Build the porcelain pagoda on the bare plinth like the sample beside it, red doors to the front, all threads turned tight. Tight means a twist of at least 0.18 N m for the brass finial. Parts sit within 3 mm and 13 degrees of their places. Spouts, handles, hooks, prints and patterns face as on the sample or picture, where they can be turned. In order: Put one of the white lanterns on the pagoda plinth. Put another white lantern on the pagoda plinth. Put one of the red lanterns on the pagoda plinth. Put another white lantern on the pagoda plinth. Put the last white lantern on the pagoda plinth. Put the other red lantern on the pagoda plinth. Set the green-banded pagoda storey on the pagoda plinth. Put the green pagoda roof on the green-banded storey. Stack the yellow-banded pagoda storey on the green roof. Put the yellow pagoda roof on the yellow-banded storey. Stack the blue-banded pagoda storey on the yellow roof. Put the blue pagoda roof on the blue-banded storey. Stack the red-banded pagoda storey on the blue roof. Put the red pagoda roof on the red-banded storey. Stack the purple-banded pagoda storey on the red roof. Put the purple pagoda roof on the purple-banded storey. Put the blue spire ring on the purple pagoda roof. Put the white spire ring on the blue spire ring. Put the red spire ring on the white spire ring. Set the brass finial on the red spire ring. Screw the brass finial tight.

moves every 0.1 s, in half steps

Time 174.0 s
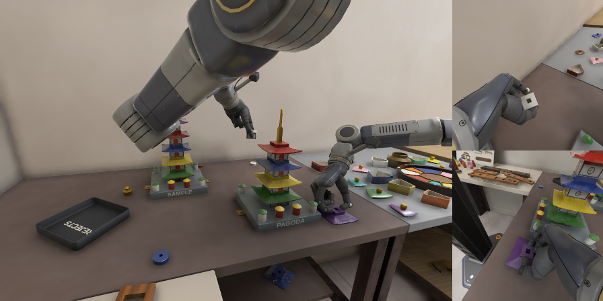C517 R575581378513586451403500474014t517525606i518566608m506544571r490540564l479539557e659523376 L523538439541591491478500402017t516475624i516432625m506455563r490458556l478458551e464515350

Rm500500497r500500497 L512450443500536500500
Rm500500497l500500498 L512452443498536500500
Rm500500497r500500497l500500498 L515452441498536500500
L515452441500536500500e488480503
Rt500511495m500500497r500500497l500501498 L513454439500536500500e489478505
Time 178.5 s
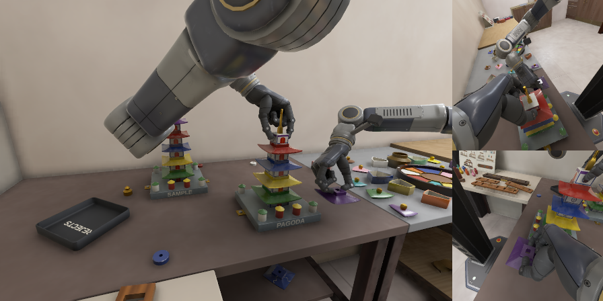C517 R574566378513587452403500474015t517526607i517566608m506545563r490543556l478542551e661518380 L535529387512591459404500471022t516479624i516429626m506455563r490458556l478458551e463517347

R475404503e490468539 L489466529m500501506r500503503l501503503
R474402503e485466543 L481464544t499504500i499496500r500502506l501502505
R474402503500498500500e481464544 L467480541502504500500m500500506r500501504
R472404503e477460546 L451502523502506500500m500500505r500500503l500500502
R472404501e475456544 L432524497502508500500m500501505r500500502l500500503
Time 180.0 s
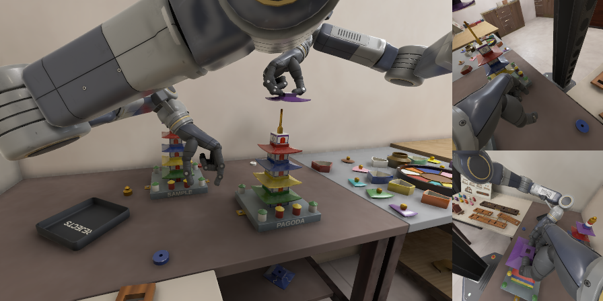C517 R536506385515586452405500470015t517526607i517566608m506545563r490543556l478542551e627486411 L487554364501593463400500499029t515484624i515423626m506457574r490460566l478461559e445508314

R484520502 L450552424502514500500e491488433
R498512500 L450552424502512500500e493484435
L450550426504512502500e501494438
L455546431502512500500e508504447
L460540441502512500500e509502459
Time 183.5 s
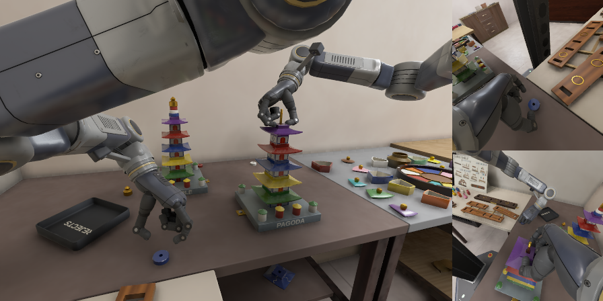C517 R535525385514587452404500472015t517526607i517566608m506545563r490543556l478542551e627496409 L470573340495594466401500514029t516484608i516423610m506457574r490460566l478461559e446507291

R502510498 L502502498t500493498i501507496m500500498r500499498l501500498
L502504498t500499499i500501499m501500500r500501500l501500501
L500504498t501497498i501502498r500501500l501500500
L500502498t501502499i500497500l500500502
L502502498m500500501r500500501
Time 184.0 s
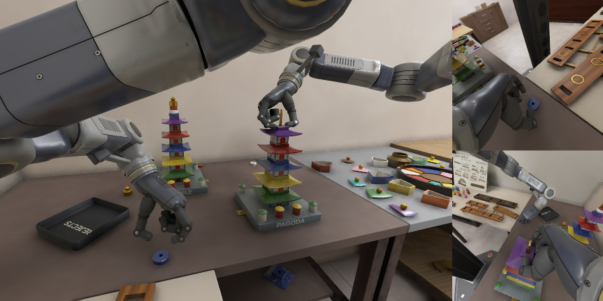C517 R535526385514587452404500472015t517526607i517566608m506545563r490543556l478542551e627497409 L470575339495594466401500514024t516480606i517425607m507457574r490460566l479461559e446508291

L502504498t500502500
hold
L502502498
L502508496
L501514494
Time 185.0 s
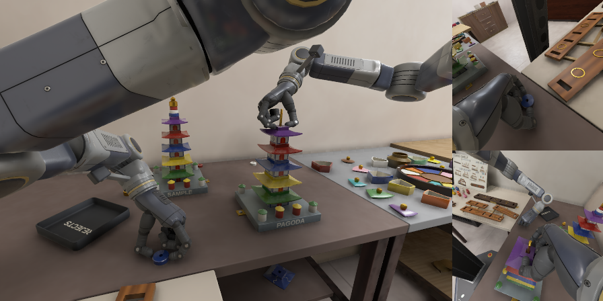C517 R535526385514587452404500472015t517526607i517566608m506545563r490543556l478542551e627497409 L469583337495594466401500514020t516478607i517428608m507457574r490460566l479461560e448511291

L502502498i500505500
Li501505500
Lt501497500i501505500
Lt500499499i500502499l500500499
Lt501494498i501505498m500500497r500500498l500500498
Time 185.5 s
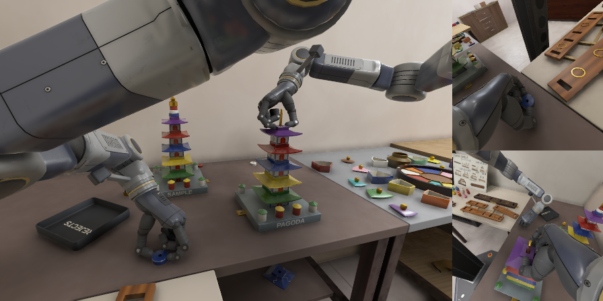C517 R535526385514587452404500472015t517526607i517566608m506545563r490543556l478542551e627497409 L469583337495594466401500514017t517477607i517433608m507457574r490460566l479461560e448512291

Lt500490496i501509495r500500497l501500497
Lt501489496i502510495m500500497
Rt500508497i502490496 L502496498t501488496i502512495m500500497r500500497l501500497
Rt500503499i501496499 L502486498m500500497r500500497e494490503
Rt500499500i500501500 L502472500m500500497l500500498
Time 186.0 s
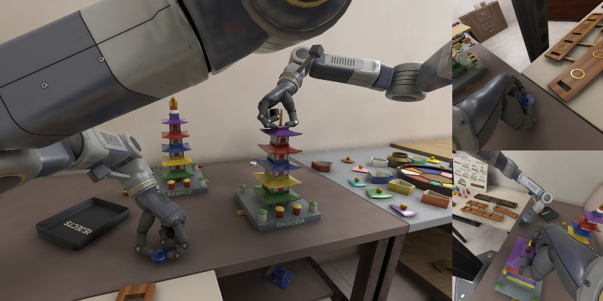C517 R535526386514587452404500472015t517526607i518566608m506545563r490543556l478542551e627497409 L469581337495594466401500514015t518475607i517433608m507457569r491460562l479461556e448511290

Rt499497500i499502500 L508452503m500500497r500500497l500500498
R502498498t499496500i499504500 L515434510500496500500
R502490502t499495500i499504500 L534424524500488500500t499489496m500500497r500500497l500499498
R499478512t499495500i499507500m500499505r500498503l501498502 L554426536500484500500e492490517
R495468532t500497500m500498507r500497504l500499503 L564428543500482500500m500500497r499499498l500499498e489488527
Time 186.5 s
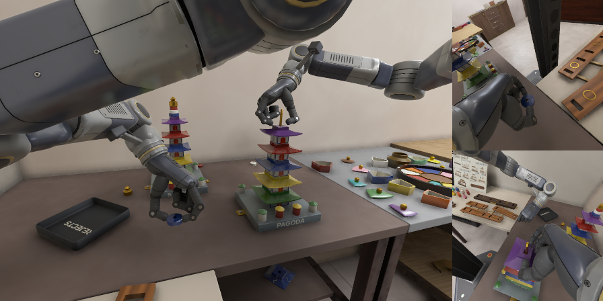C517 R535523388514587452404500472024t516519607i516573608m506544565r490542558l479541552e627495410 L478563344498594466400499505015t517475607i517433608m507457565r491460558l479460553e446506291

R490464551i500503499m500498508r500498507l500499504 L565430545500480500500e491492531
R488482571502510502500m500500506l500499503 L565430545500478498500e492494535
R491506582502520502500t500501499i500499499m500501505r500500506l501498506 L565430545500478498500t500489495m500499499r500499499l500499499e492492539
R499528580504528500500t500501500i500499500r500500502l500500503 L565430545500480500500e489488543
R506544575506534501500r500500502l500500502 L565430545500480500500e490484551
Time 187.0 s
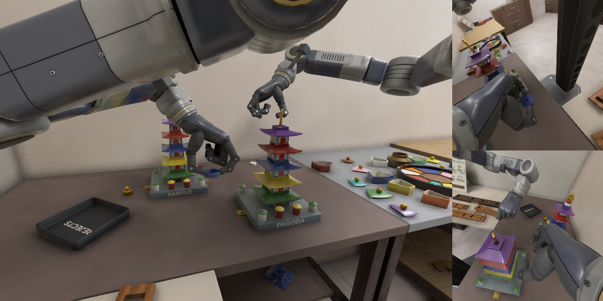C517 R531523406507587452401500485024t516519606i516574607m506544574r490540565l479539558e624493411 L494545356504594466401500488015t517475607i517433608m507456563r490459557l478459551e443503301

R508550571506536501500l500500501 L565430545500478498500r500498499e490480551
R507550567506536501500 L566430543500478498500
R505548567506534501500 L564430543500480500500
R505548569506534499500e511514493 L563432545500480500500
R505550569504536498500e509510495 L565432545500480498500
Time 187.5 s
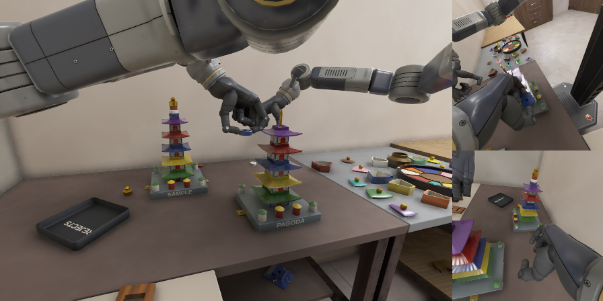C517 R532538428491590457402500522024t516520607i516574607m506544574r490540566l479539559e630498408 L514524370511594468406499467015t517475607i517433608m507456563r490457556l478458551e441496317

R505550567504536500500e505514494 L567432546500480498500
R505548567506534499500 L567436546500478500500
R505548567506534499500 L569442546500478500500e514452570
R505548567506536499500 L564460543500482498500e517460562
R503548567506536499500 L556478538500486498500e517472550
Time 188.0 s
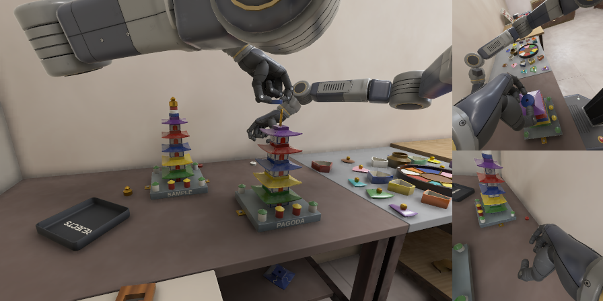C517 R532551446480591465413500550024t516520607i516574607m506544574r490540566l479539559e630502407 L530510382516594470413500452015t517475607i517433608m507456563r490457556l478458551e444484336

R503548565504534496500 L536498524502490500500
R503548565504534496500 L517512510502494500500
R503548567504536496500e468504502 L506510501
R501548564504536496500e461502504
R502542559504532496500
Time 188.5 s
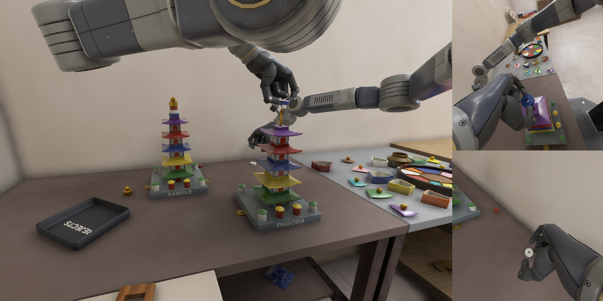C517 R533565465473593476435501576024t516520607i516574607m506544574r490540566l479539559e622504407 L536511386518594471415500447015t517475607i517433608m507456563r490457556l478458551e446482341

R501536550504526496500 L500502498
R500524534504518498500 L500500498
R502514520502512500500
R503506508
hold
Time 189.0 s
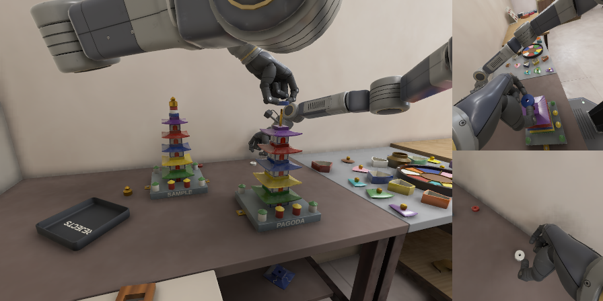C517 R533572475470594482447500585024t516520607i516574607m506544574r490540566l479539559e615505407 L535511386518594471415500447015t517475607i517433608m507456563r490457556l478458551e446482340

R500498496
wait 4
L500500498
hold
hold
hold
R498510496 L500504496
R495522493 L500512496
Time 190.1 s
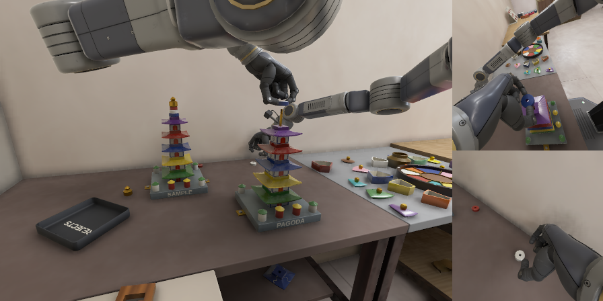C517 R532572475470594482447500585024t516520607i516574607m506544574r490540566l479539559e615506407 L535512386518594471415500447015t517475607i517433608m507456563r490457556l478458551e446483340

R491536491 L500516498
R491542491t501503500i501496500 L500518498
R493538493t501504500i501495500 L500524498
R494528495 L500530498
R499514494t500504500i500495500 L500532496
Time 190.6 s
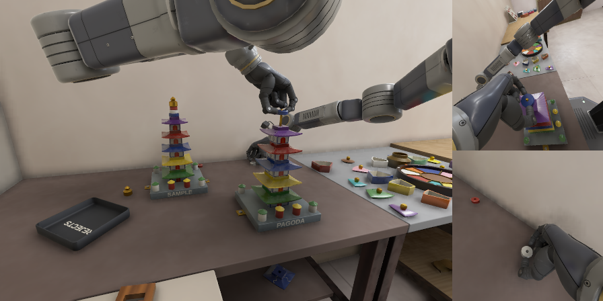C517 R530583473470594482447500585018t517523607i517570607m506544574r490540566l479539559e609511405 L535518386518594471415500447015t517474606i517433608m507456563r490457556l478458551e446487339

Ri500495500 L500532496
Rt500502500i500495500 L502526496
Rt500502500i500498500 L502518496t499490496i503513494m500499500
Rt500502499i500497499m500500499 L500508496
Rt500507497i501493496m500500497r500500497l500500497
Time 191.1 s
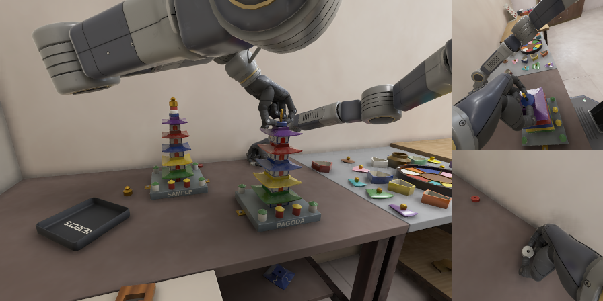C517 R530583473470594482447500585014t517526607i517566608m506544574r490540566l479539559e609511405 L535524386518594471415500447015t517474606i518433608m507455563r490457556l478458551e446491338

Rt501510496i502489495l501500497
Ri502490495m500500497
Rt502511496i502488495m500500497r500500497l501501498
Rm500500497l501500498
Rm500500497r500500497l500500498
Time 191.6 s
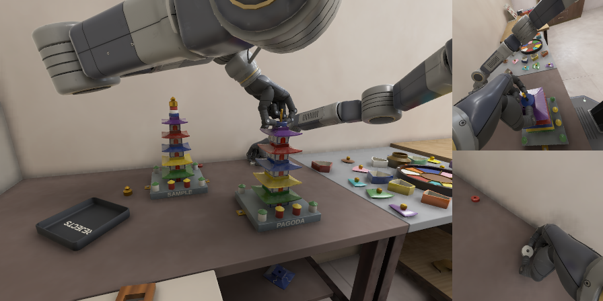C517 R530583473470594482447500585012t517527607i518565607m506544569r490540561l479540555e609511405 L535524386518594471415500447015t516474606i519433608m507455563r490457556l478458551e446491338

R500496496t501511495m500500497r500500497l500500498
hold
Rm500500497r500501497l500501498
R500498496
Rm500500497l500501498
Rm500501498r499501499 Lt500495498i500507497
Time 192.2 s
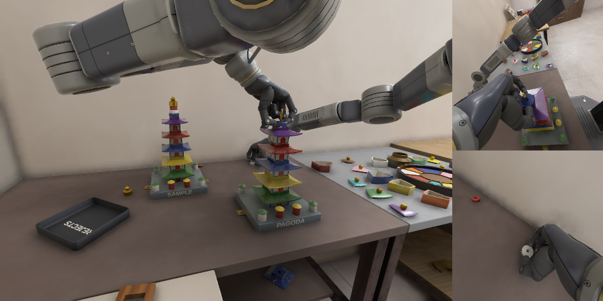C517 R530583473470594482447500585012t517527607i517565608m506544565r491541557l479541552e609511405 L535524386518594471415500447015t516474606i519433608m507455563r490457556l478458551e446491338

Lt501500500i500501500
Lt500502500i500499500
Rr500501499l500501499 Lt500504501i501497500
L500494502t499505501i500496500e500490504
L497482506t499506500i499492499m500501503r500501502l500501501
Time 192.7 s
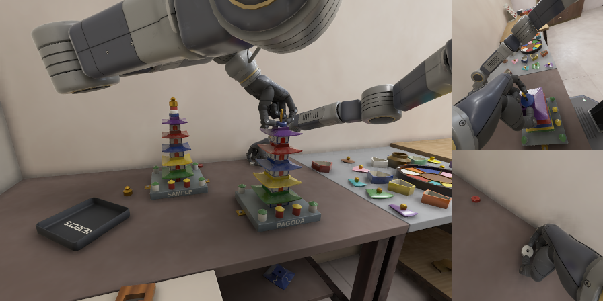C517 R530583473470594482447500585012t517527607i517565608m506545563r490542556l478542551e609512405 L535524386518594471415500447020t516478607i519430608m507455563r490457556l478458551e446490338

L488470519500498500500i498494499m500501506r500503503l500501504
L476462540t500503499r500502506l500501503
L468470555500494500500t501497500i499503500m500500506r500501504l501501505
L465490561500484500500m500500505r500500503l500500503e505492511
L467508559500474500500t501497500m500501505r500500502l500500503e500492502
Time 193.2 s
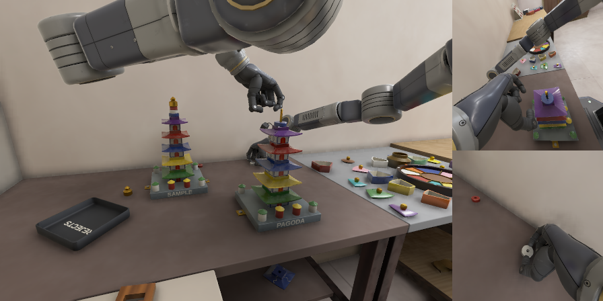C517 R530583473471594482447500585012t517527607i517565608m506545563r490542556l478542550e609511404 L529517396519594472417500444025t516481607i517425608m507456570r490460561l478460556e446486341

Re498494504 L472524551500468500500r500500502l500500502
R502490496 L475532548500464500500r500500502
R502478498 L477534546502462500500r500500502
R501460492 L477534546502462500500r500500502l500500501
R502436482 L477534546500464500500r500500502
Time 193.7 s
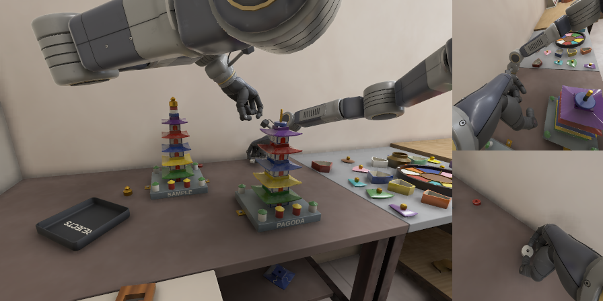C517 R530579472470594482447500585012t517527607i517565608m506545563r490542556l478542550e612508406 L521525412528594480443500418021t517478607i517428608m507457574r490460565l478460558e445488339

R504424464500496498500 L477534544500464502500l500501501e502502502
R505426436500492498500 L479532544502464502500l501501501e502496504
R505432418500490500500 L477532546502464500500e503494508
R506434410500490502500 L477532544502464500500e505498511
R504434410498490500500 L477532544502462500500
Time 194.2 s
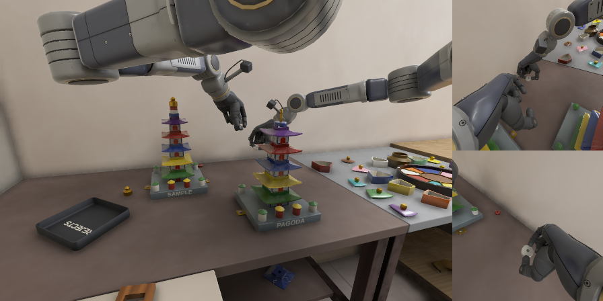C517 R531559456472594481442499581012t517527607i517565608m506545563r490542556l478542550e630496409 L514535426533594491474500403021t517478607i517428608m507457574r490460566l479461560e446488340

R504434410498490500500 L475534544500462500500
R502434410498488500500e539460496 L471534541500464500500
R502434410498488500500 L470534537502464500500
R504434410498488500500 L468532535502464502500
R504432410500488500500e523464494 L466532534500462502500e510506517
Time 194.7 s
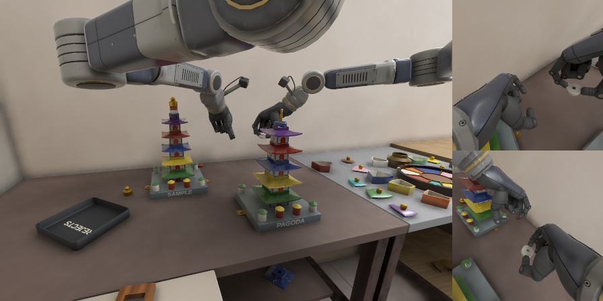C517 R532542431474594478434500575012t517527607i517565608m506545563r490542556l478542550e640486407 L506545438534594503509500400021t517478607i517428608m507457574r490460566l479461560e448489343

R502432410500490500500e517460496 L462534532500462500500e512506519
R502432410498490500500e512462497 L461532530502464500500e512516515
R504434412498488500500e508464497 L457532527502464500500e513526511
R504434412498488500500e504462496 L457534527500462500500e516526516
R502434410498490502500e500462498 L459534528500462500500e520520522
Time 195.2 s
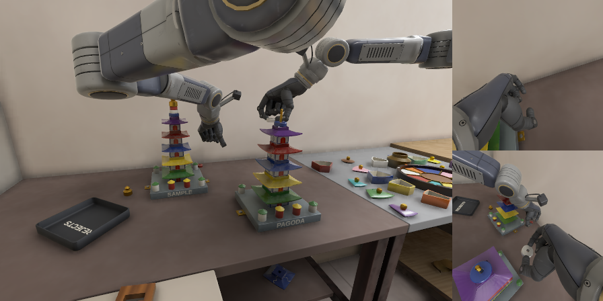C517 R534523407477594476427500569012t517527607i517565608m506545563r490542556l478542550e644474406 L494555447531594515543500410021t517478607i517428608m507457574r490460566l479461560e451494347

R504434410500490500500e496462500 L459532528500462500500e522524523
R505442420500490500500e492464499 L459532528500464500500e524526523
R501456432498490500500e490472501 L459534528500464500500e527524525
R501474450 L457532529502462502500e531520530
R501496470500496500500 L459532530502462502500e535518532
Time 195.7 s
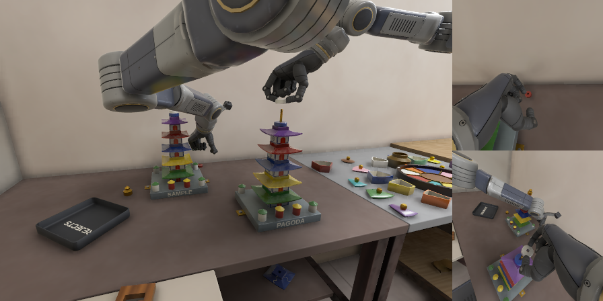C517 R534510388479594474422500563012t517527607i517565608m506545563r490542556l478542550e642465406 L483563455525594523569499428021t517478607i517428608m507457574r490460566l479461560e458500353

R501506488 L461532526500466500500e537516532
L465528524500470500500
L472520519500474502500
L483514510500482502500
L491506505502492500500
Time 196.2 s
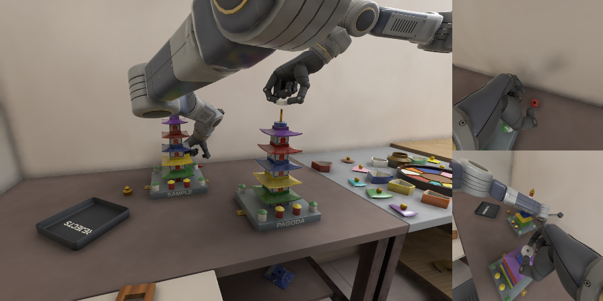C517 R535511386479594474421500562012t517527607i517565608m506545563r490542556l478542550e642465406 L472572462517594529587500452021t517478607i517428608m507457574r490460566l479461560e466503360

hold
R500500496
hold
L500498498
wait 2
R500500500
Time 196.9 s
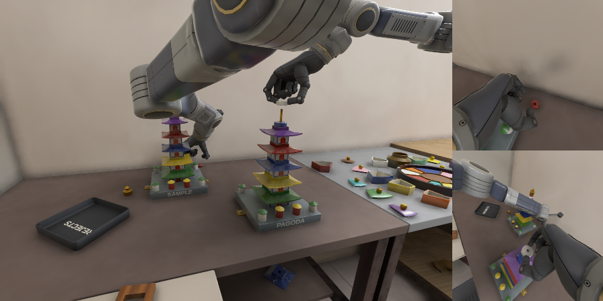C517 R535511386479594474421500562012t517527607i517565608m506545563r490542556l478542550e642465406 L472572463517594530588500452021t517478607i517428608m507457574r490460566l479461560e466503360

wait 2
R500500498
hold
L502500498
R502506498 L502510500
R504512498 L504522504
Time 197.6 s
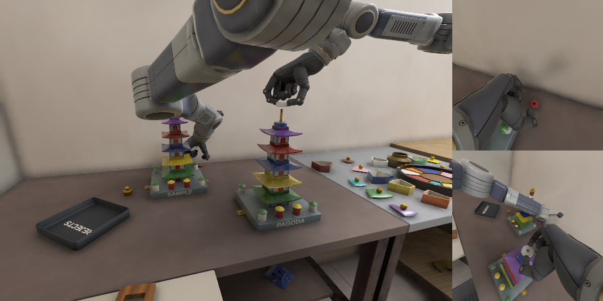C517 R535512386479594474421500562012t517527607i517565608m506545563r490542556l478542550e642466406 L472574463517594530588500452021t517478607i517428608m507457574r490460566l479461560e467504361

R502518498 L505534507
R502520498 L507542507t500496500i500504500
R500528498 L505536507t501495500i501505500
R500532498 L504526504i501505500
R500528496 L502512500t500497500i500505500
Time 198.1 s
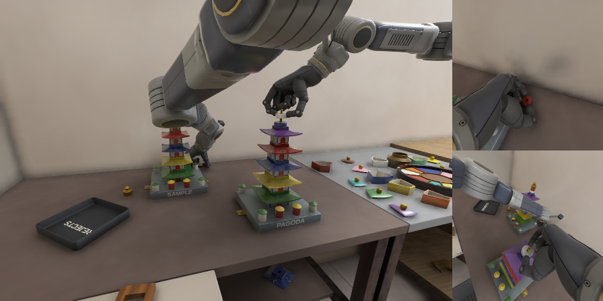C517 R535520386479594474421500562012t517527607i517565608m506545563r490542556l478542550e642470407 L473583465517594530588500452014t518474607i517433608m507457574r490460566l479461560e473508364

R500520496 Li501505500
Lt500499500i501505500
R500502498500500500500 Lt500498500i500505500
Li499500500
L500500498t500497498i500503498m500500499r500500499l500500499
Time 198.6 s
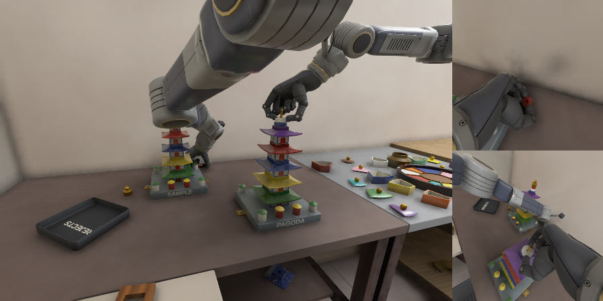C517 R535521386479594473422500562012t517528607i517565608m506545563r490542556l478542550e642472407 L473583465517594530588500452010t517472607i518437608m507457574r490460566l479461560e474508364

Lt501493497i502507496m500500497r500500497l500500497
Lt501490495i502511494
Rt501508497i502490496r500501500 L500496498m500500497r500500497l501500497
Rt500503499i500496499r500501500 L500488498t501489496i502513495m500500497r500500497l501499497
Rt500499500i500501500r500499500 L500474496m500500497e489484505
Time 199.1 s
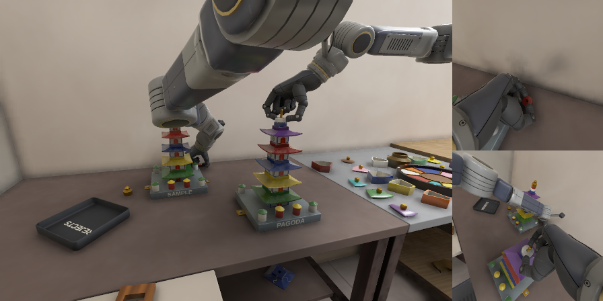C517 R535521386479594473422500562012t517527607i517565608m506545563r490543556l478542550e642472407 L473582465517594530588500452009t517471607i518437608m507457570r490460562l479460555e474508364

R500500498500498500500t500497500i500502500r500499500 L505452492500502500500t501489495m500500497r500500497l500500498
R502498498t500496500i500504500 L513436487500506500500i502512493m500500497r500500497l500500498
R504490500t499495501i499504500e506490497 L531434473500516500500
R509478507t499494500i499507499m500499505r500500503l501498502 L551438457500526500500m500500497r500499497l500499498
R525466527t499496500m500498507r500499503l501498505 L562442448500530500500e455476467
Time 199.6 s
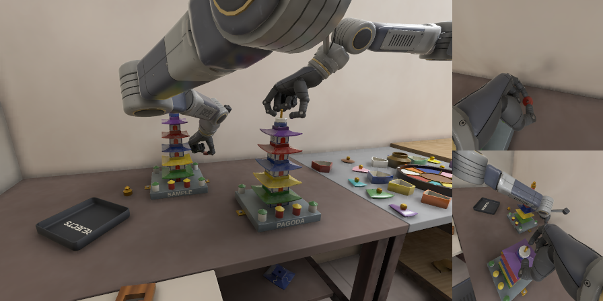C517 R536519387479594473421500561021t516522607i517571608m506545564r490542556l478542551e644470406 L480567460520594528582500443009t518471607i518438608m507457566r491460558l479460553e463502358

R541462547t500498499m500498508r500498507l501497505 L566446445498534500500e461474470
R558480563i500501500m500500506l500499505 L566446445498534500500m500499498r499499499l500499499e465476470
R569504572m500501504r500500504 L568446445500534500500e469474472
R573524572r500501503l500500503 L568446445500534500500e474472477
R571538570r500500502 L567446443498534500500m500499499r500498499e478474479
